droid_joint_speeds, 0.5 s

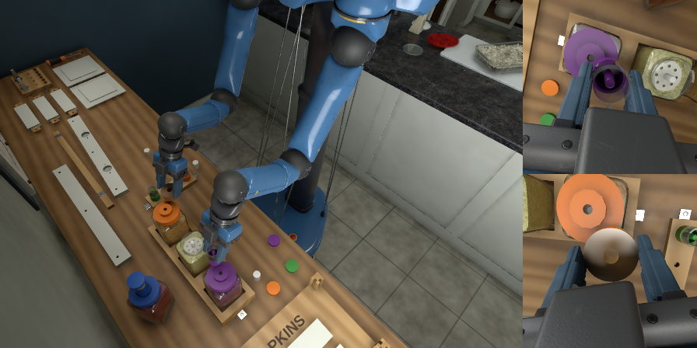R joints -24 28 93 -3 -102 8, 605 9 1081, 33 9 -94, 27 -96 0, 55. L joints 8 31 98 1 -109 -2, 639 294 1125, 34 3 -94, 10 -99 1, 36. Torso joints 794. Base. Camera 803 640 1913, -43 -45 -78, -74 68 1

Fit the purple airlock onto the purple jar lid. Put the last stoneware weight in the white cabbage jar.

[-0.23, 0.47, -0.77, 0.03, 0.30, -0.07, 0.49, 0.09, 0.00, -0.12, 0.02, 0.11, -0.03, 0.75, 0.000, 0.000, 0.000, 0.000]
